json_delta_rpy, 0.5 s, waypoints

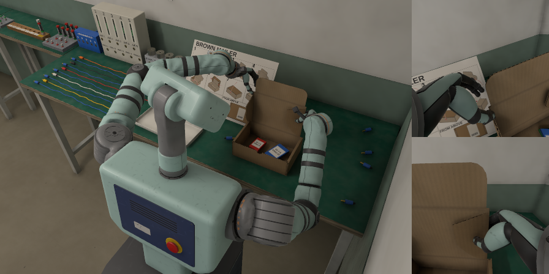R 644 -125 160, 21 68 -70, 95 -30 0, 4, tips 12 35 102, 17 50 104, 3 52 105. L 670 69 230, 3 -50 -86, -100 -5 0, 42, tips 13 -11 104, 18 -66 106, 3 -65 105. Base. Camera -354 -361 1037, 60 39 -70, 51 -86 -5

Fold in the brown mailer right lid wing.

{"right": {"position": {"x": 7.5, "y": -53.9, "z": 28.7}, "rotation": {"roll": -14.3, "pitch": 4.3, "yaw": -0.6}, "grip": 0.33, "thumb": {"thumb_x": 0.7, "thumb_y": -15.1, "thumb_z": 1.9}, "index": {"index_x": 0.1, "index_y": 12.3, "index_z": 1.1}, "middle": {"middle_x": 0.0, "middle_y": 10.9, "middle_z": 0.2}}, "left": {"position": {"x": 15.0, "y": 32.5, "z": 6.5}, "rotation": {"roll": 9.3, "pitch": 0.4, "yaw": 5.3}, "grip": 0.57, "thumb": {"thumb_x": 0.3, "thumb_y": 0.8, "thumb_z": 0.2}, "index": {"index_x": 0.0, "index_y": -2.3, "index_z": -0.1}, "middle": {"middle_x": 0.2, "middle_y": -3.1, "middle_z": -0.1}}, "base": {"forward": 0.0, "left": -0.1, "turn_left": 0.0}}
